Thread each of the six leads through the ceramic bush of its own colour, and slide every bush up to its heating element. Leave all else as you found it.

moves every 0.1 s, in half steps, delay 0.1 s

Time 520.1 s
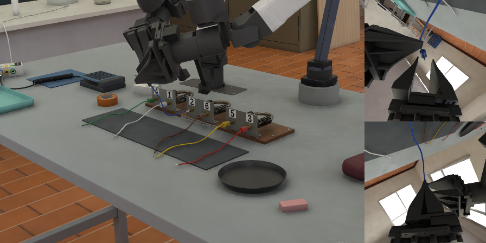C519 R477585567478538410588467465000 L471576564403517517491540409032

R506488493 L497482505488508508500
hold
R504488493496496499500
hold
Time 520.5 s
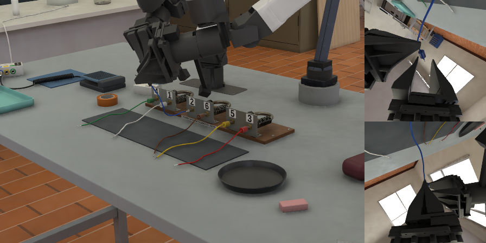C519 R478585567478538410588467465000 L471576564403517518489537408032

hold
hold
L497480505497504505468
hold
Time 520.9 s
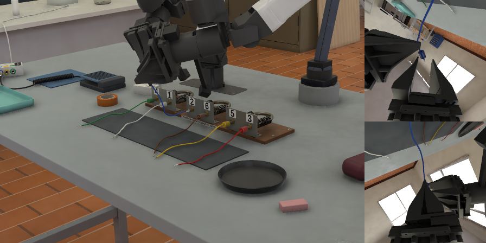C519 R478585567478538410588467465000 L471576564403517518489536407016

hold
hold
hold
hold
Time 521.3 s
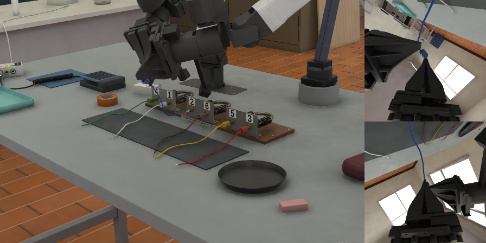C519 R478585567479538410588467465000 L471576564403517519488536408001

hold
hold
hold
hold
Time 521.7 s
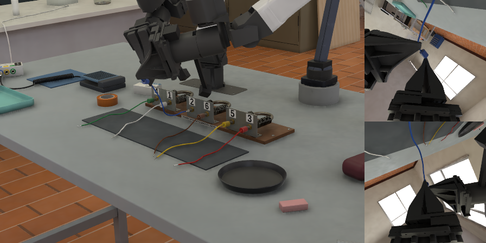C519 R478585567479538410588467465000 L471576564403517519488536408001

R503488495496496499512
hold
R503488496498498500540
R503484507506502501500
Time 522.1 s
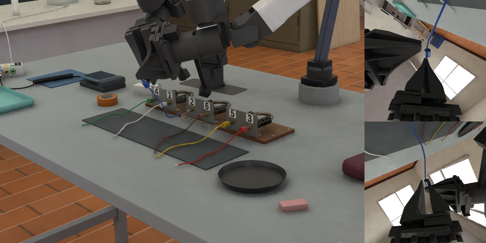C519 R478585567479538410588467465034 L471576564403517519488536408001

R505482517515506499500 L498486502499500504500
R505498526528508493500 L504502491509498496500
R506512530539510489500 L511524478521496488500
R511528529548510483500 L516544460535492478500
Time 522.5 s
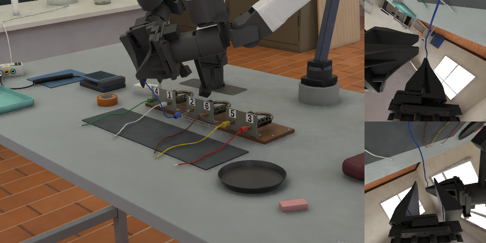C519 R478585568478545413586467461040 L471576563403517519489538408001

R514544531557512479500 L519562445546490473500
R516556534564514476500 L518562432553486472500
R516560540569514473500 L513554433555486472500
R516556544570514475500 L511550447552490474500
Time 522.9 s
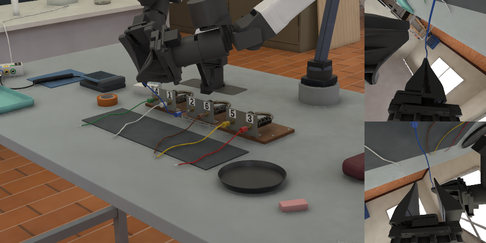C519 R480588569480564426582470452040 L472577554403519516497554416001

R513550546568514475500 L509544463548494477500
R515546546566514477500 L504534478537498481500
R517544546566514479500
R519542549566514479500 L496514497516500491500
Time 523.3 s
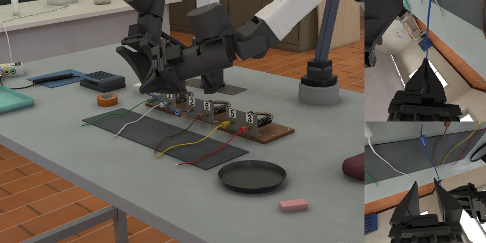C519 R480594572485583447577476441040 L474581549404524516504567426001

R519538547563514480500
R517534546563514480500
R519530547563512480500
R518530544563512480500
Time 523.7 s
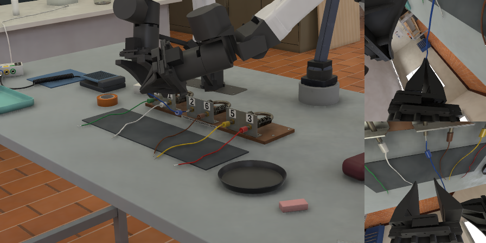C519 R482598575491595470572485432040 L474581549404524516505569428001

R518528544561512480500
R518524542557510483500
R516520540550510486500
R516510534539506489500
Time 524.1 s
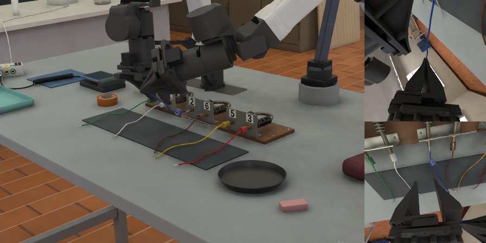C519 R483602578499600493568495427040 L474581549404524516505569428001

hold
hold
hold
hold
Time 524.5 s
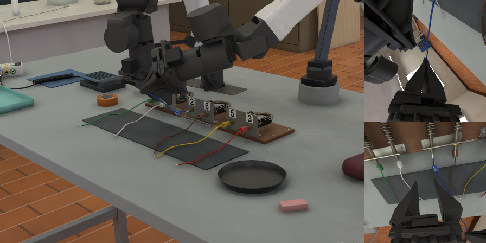C519 R485603581503600501567499426040 L474581549404524516505569428001

R501502504508502502500
R500502502
hold
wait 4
L481526492515510497500
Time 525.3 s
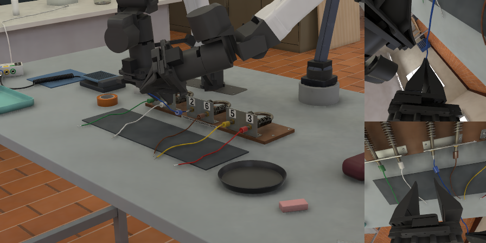C519 R485603581503600502567500426040 L474581549404524516505569428001

R498502498 L468540485527518499500
L457558481535524499500
L458572477542526496500
L462570484542528496500
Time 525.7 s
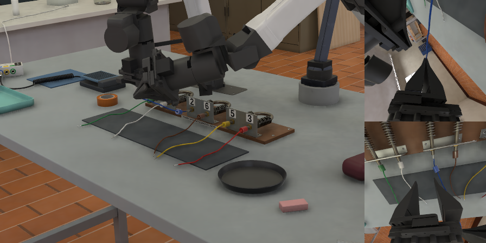C519 R485602581502600502567500426040 L469588547406523526501577436001

R500504498506502501484 L462554494541530500500
R508508489507502495500 L463538501538530504500
R518510479508502489500 L463530503536528503500
R525518468511502486500 L467530502532524502500
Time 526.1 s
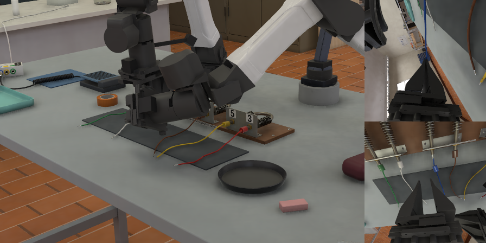C519 R485603580503600503567500426024 L464598548412520542496587451001

R530526463514500482500 L471532500528520502500
R531542469 L474534505527516499500
R529558479 L476536509523512497500
R524562493 L478534510520508494500
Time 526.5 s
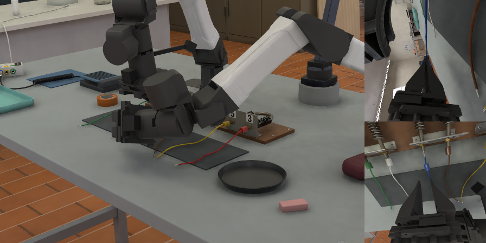C519 R487607575508599507568500426024 L460602550417515554493592462001

R515560495 L479532512516506491500
R511556496 L482524509
R509552496 L487520505
R509542494
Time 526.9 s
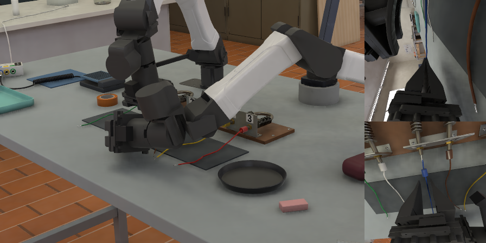C519 R488612575509599509568500426024 L458604552419513558492594467001

hold
hold
hold
hold
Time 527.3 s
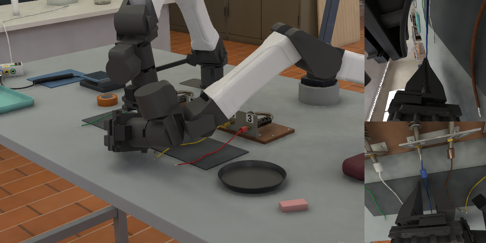C519 R488614574509599508567500426024 L458604553420513558493594468001

hold
hold
hold
R513510498498502498484
R515498497492502498500
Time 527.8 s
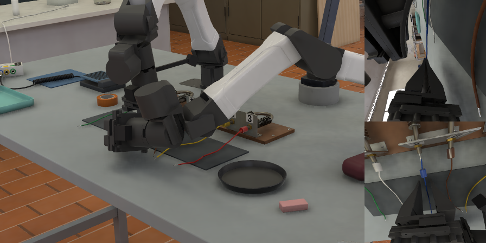C519 R488614574509599508567500426015 L458604553420513558493594468001

R518494500
R522490500
R523484497
R525484499490502500500
